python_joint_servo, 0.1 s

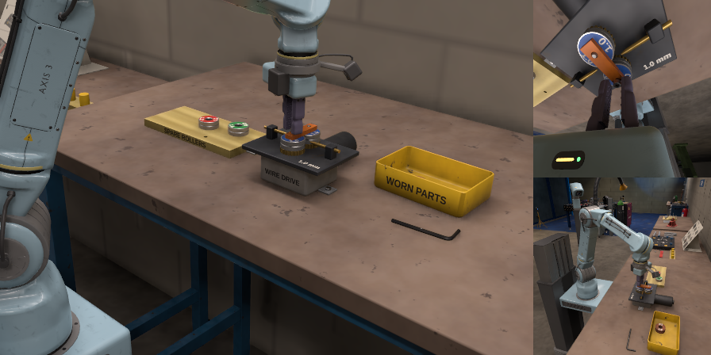R joints 33 14 10 97 -26 81 154, 466 -193 107, 1 0 -100, -35 -94 0, 15. Torso joints 458. Camera -307 -804 478, 68 59 -43, 66 -75 2
arm.servo_j([0.582, 0.237, 0.171, 1.701, -0.451, 1.421, 2.689])
arm.gripper.move(0.015)
torso.move(0.458)

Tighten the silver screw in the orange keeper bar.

arm.servo_j([0.671, 0.250, 0.282, 1.689, -0.480, 1.427, 2.274])
arm.gripper.move(0.023)
